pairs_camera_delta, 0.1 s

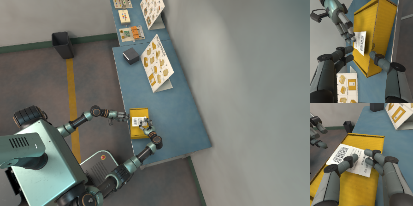R -87 142 1327, -45 -54 71, 89 -33 31, 14, tips 0 -16 146, 12 14 147, -12 16 147. L -214 120 1301, 84 28 47, -55 42 72, 36, tips 0 28 145, 12 -26 146, -12 -26 146. Base. Camera 2167, 8 -41 -91

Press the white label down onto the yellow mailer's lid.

R: position x=+0 y=+5 z=+11 rotation rx=-1.2 ry=-0.2 rz=+0.2 grip=+13 index index_x=+0 index_y=+0 index_z=+0 middle middle_x=+0 middle_y=+26 middle_z=+5 | L: position x=-33 y=-25 z=-3 rotation rx=-0.2 ry=+0.0 rz=-0.1 grip=+4 thumb thumb_x=+0 thumb_y=+2 thumb_z=+0 index index_x=+0 index_y=-2 index_z=+0 middle middle_x=+0 middle_y=-2 middle_z=+0 | base forward=+0 left=+0 turn_left=+0.0
